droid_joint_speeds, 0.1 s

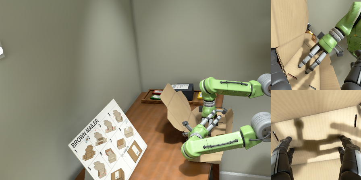R joints -23 11 59 34 46 -129 -12, 552 -3 790, 1 0 -100, 16 99 0, 126, tips 19 -74 146, 18 74 147, -18 74 147, -18 -74 147. L joints 16 23 34 24 131 -133 79, 580 88 871, -1 -100 -9, -75 -5 66, 126, tips 18 101 127, 18 -102 129, -18 -104 127, -18 102 128. Torso joints 610. Base. Camera 374 1415 1638, 34 -86 -38, -94 -32 -12

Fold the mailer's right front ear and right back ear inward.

[0.00, -0.01, 0.01, 0.01, 0.00, 0.00, 0.00, 0.06, 0.000, 0.000, 0.000, 0.000, 0.000, 0.000, 0.000, 0.000, 0.000, 0.000, 0.000, 0.000, 0.02, 0.00, 0.02, 0.03, 0.14, -0.52, -0.26, 0.00, 0.000, 0.000, 0.000, 0.000, 0.000, 0.000, 0.000, 0.000, 0.000, 0.000, 0.000, 0.000, 0.000, 0.000, 0.000, 0.00]
